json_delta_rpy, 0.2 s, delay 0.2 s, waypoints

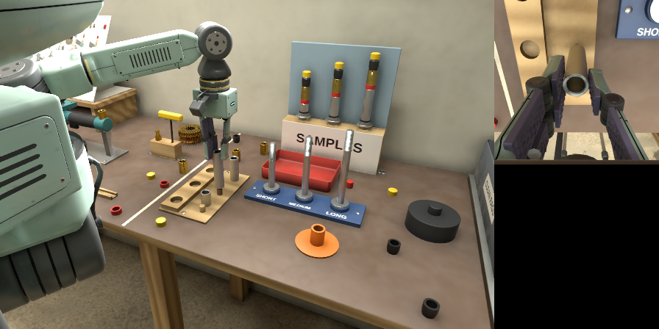R 693 60 885, 0 0 -100, 1 -100 0, 22. Base. Camera 66 -329 1236, 79 39 -47, 44 -90 -1

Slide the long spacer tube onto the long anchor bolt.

{"arm": {"position": {"x": 21.1, "y": -95.9, "z": 97.4}, "rotation": {"roll": -0.3, "pitch": 0.2, "yaw": 0.0}, "grip": 0.00}, "base": {"forward": 0.4, "left": -0.5, "turn_left": 0.0}}
